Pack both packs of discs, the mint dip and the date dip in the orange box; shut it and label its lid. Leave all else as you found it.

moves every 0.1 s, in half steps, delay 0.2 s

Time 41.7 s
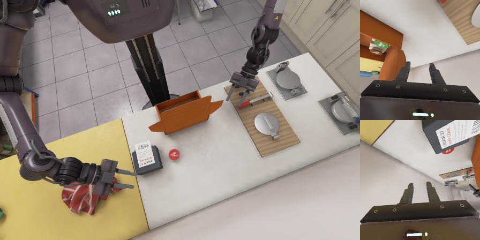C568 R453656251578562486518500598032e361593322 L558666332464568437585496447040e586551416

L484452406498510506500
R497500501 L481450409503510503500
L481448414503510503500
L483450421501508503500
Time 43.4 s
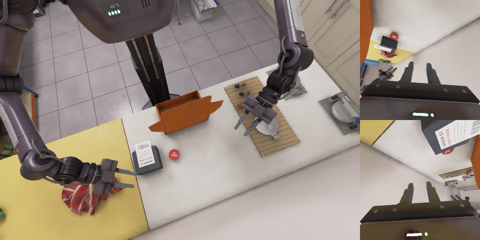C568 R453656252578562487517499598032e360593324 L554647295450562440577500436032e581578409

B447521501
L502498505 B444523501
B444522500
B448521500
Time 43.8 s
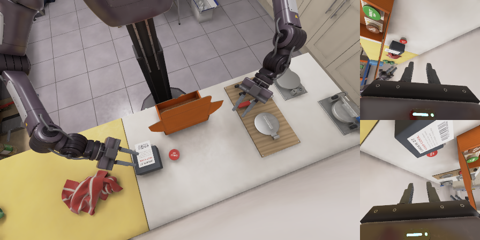C568 R454656274578562486517500598032e360593345 L555646317449562440577500436032e582577431

B454518500
B462515500
L497500497 B472511500
B485506500
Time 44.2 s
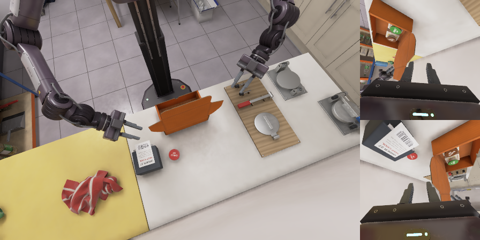C568 R455655299578562486517500598032e362593369 L556646343449561439577500436032e583578455

hold
hold
hold
hold
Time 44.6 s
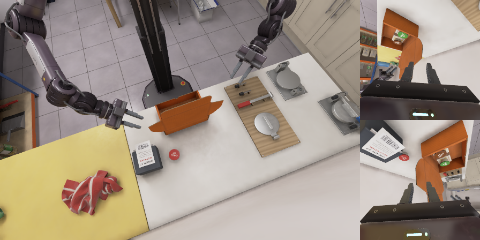C568 R455655308578562486517500598032e363594378 L557646352449561439577500436032e583579464

hold
hold
hold
hold
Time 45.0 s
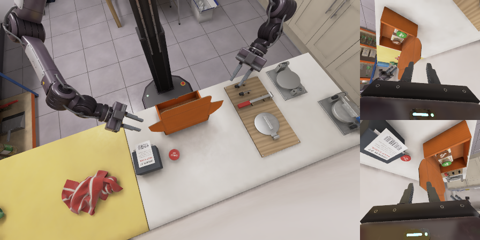C568 R455656306578562486517500598032e362593378 L556647350449562440577500436032e583578464

hold
hold
L489506494
L482516487
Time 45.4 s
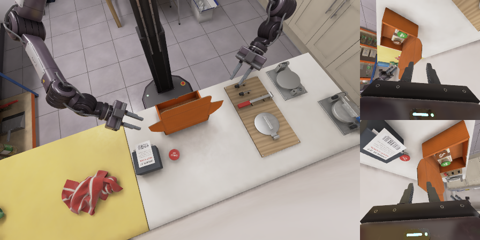C568 R455656307578562486517500598032e362593378 L557646350449562440577500436032e583578464

L473528475
R499500502 L466536466
R509508499 L464540461
R520516497 L464538461
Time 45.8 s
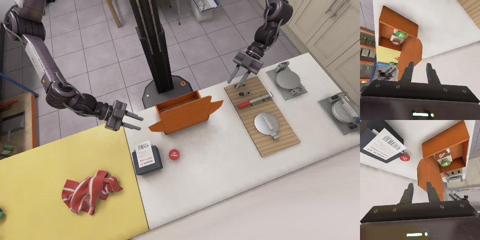C568 R455656307578562486517500598032e362593378 L553650347449561440577500436032e581583460

R536526496 L465538463
R543534495 L465538463
R546536496 L467536464
R541532498500500500492 L467532473500500500492
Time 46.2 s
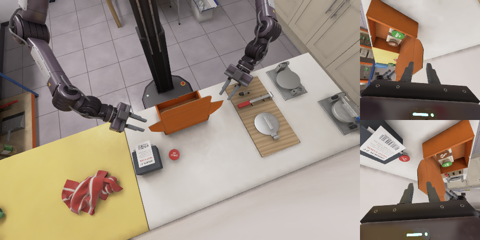C568 R460659306578562486517500598032e366596377 L545659338449562440577500436032e576592451

R522518517 L472520500
R504504536500502500500 L474504524
R497498537498510499500 L480498531499490497500
R499498530498518499492 L483496523498482499500
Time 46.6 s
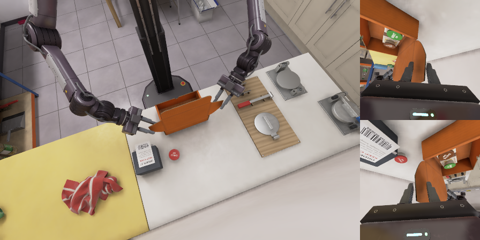C568 R468666306578562487517499599032e373600375 L538666332449562440576501435032e571597445

R501498520498528499500 L486498514498472499492
R505498515498534499492 L486500508498466499500
R507500515498538499500 L485500507496462500492
R507500511496540499496 L486502510496462500500
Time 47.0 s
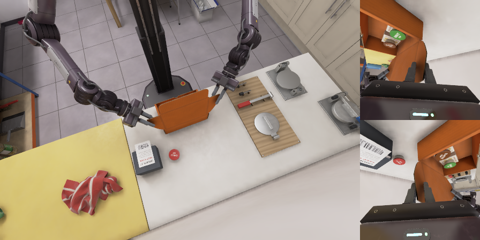C568 R468666312575561476530501595018e368602384 L535666337458562433584499446017e570598454

R507502515497538497500 L488502508496460499496
R504502512494538498497 L486502508496462499500
R504504512494538498500 L489504507494462500497
R503504510495540496500 L489504507494462500500
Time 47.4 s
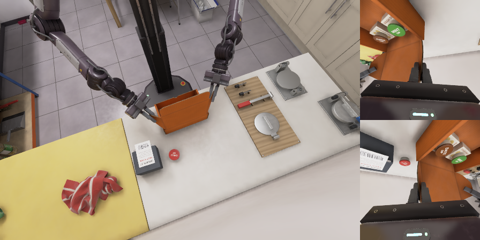C568 R469666316566560455555502583006e368606397 L531666338478560423596498472005e564603463

R504504512495540496500 L491504507494460500500
R504506512493540495497 L488506508492462499500
R503508514492538493500 L486508508491462501500
R503508514492536493500 L486510510489464502500
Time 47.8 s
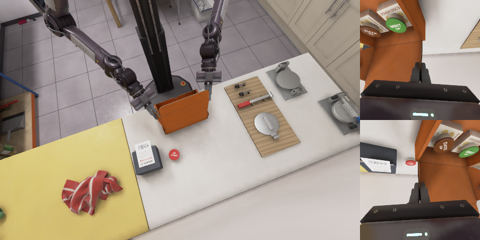C568 R471667319552556436577503564003e374612409 L529667340502556417600497500003e552609468

R502512518489534489500 L485514511487466501500
R501516520485532488500 L484518513482470502500
R499522521481522489500 L485524518477480498500
R493528523478510490500 L486530520474492495500
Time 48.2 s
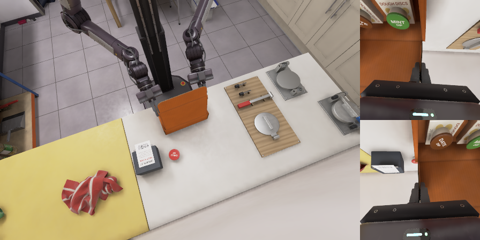C568 R472668322536547419591501541002e386616419 L526668342525547415596498528003e536616468

R492532522474504490500 L490536522473498492500e478506492
R493536519472502489500 L490538520471500491500
R494536515472502489500 L494540517471500491500
R494536511475502493500 L495538513473502492500
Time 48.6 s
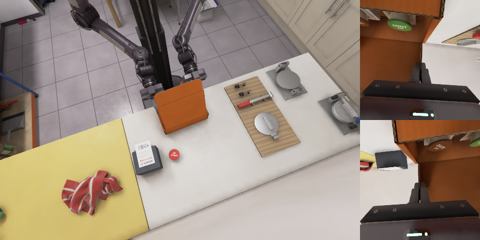C568 R471673328531526409595498531003e393618424 L523672346536527411593501537003e527618467

R495530507481500495500 L497532507479502494500
R499522504488500498500 L497526503486502497500
R500512500496502499500 L498516499
R501504498500502500500
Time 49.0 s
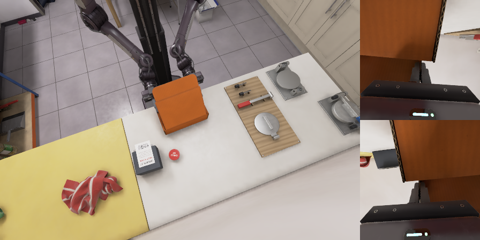C568 R469679331533504406595497533003e403619424 L522679350537504407593501537003e518620461

R501502498
hold
R501502498502502501518
hold
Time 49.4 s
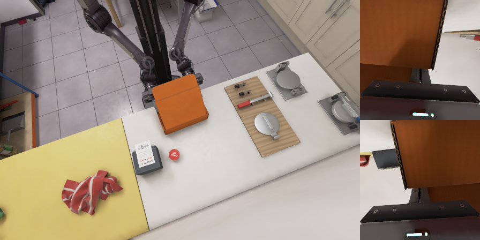C568 R469680331532501405595497532002e406620423 L522680350537501407593502537003e515620459

hold
hold
hold
hold
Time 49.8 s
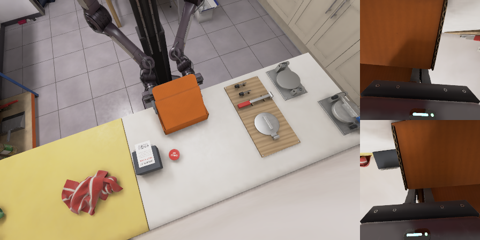C568 R469681331532502405595497532020e406620423 L522680350537501407593502537003e515620459

R500498504
R496498516
R491498531
R483498545
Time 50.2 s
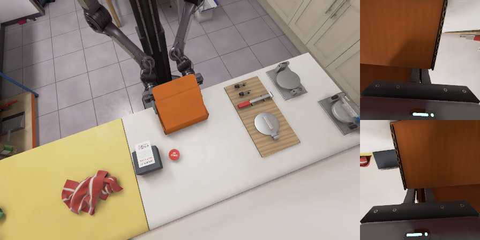C568 R469681332532502405595497531020e406620424 L522680350537501407593502537003e515620459

R478498552499498502500
R473494539499496504500
R469484520500492506500
R467474503500486513500
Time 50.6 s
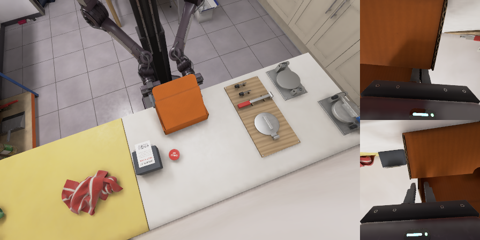C568 R465680341533502405595498533020e402618429 L522680350537501407593502537003e515620459

R471464493497480518500e400478471
R476454485496476522500e396470459
R483450483497474525500
R492448482497474525500
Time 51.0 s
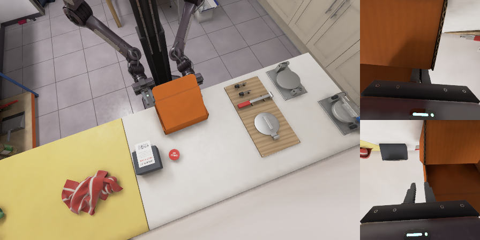C568 R459674341543505410590509544020e385615428 L522680350537501407593502537003e515620459

R498444482498472523505
R505438481498472523500
R509436482498474523512
R515436484498474523500
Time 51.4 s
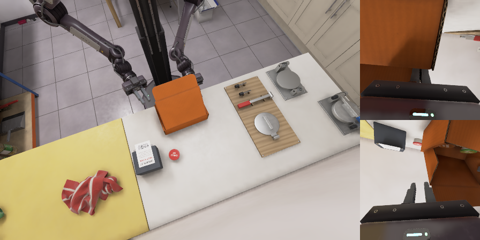C568 R457662337559514420576525560020e365605417 L522680350537501407593502537003e515620459

R521438489498472523519
R526444493498472523500
R527454495498472523507
R531462497499472521500
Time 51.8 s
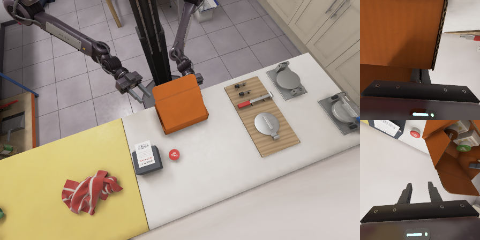C568 R460648334571524434556538574039e353593404 L522680350537501407593502537003e515620459

R534472500499472521507
R537480505499472521500
R539488510499472521505
R544494514500472522500
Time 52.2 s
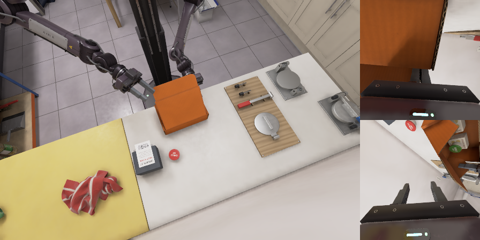C568 R467641333578536449532546583053e349585394 L522680350537501407593502537003e515620459

R551500519500472522500
R557502524499470521500
R565502527499470519500
R573504532501470520500
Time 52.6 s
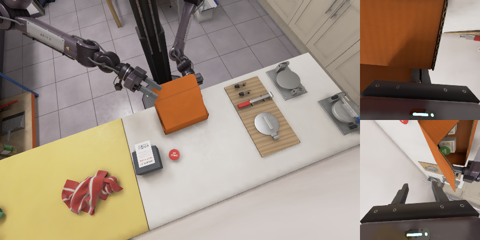C568 R477640336581548466506550586058e352586386 L522680350537501407593502537003e515620459

R578504536500472522500
R574508536501474520500
R563510537501478515500
R542512531500484511500
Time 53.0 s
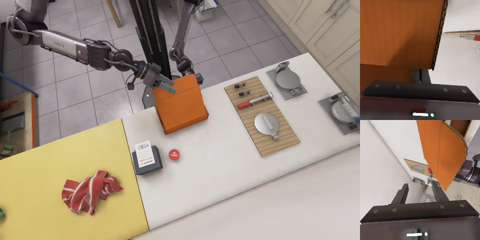C568 R493641343578560483480549585058e364595378 L522680350537501407593502537003e515620459

R521512525
R505508515501496503500
hold
hold
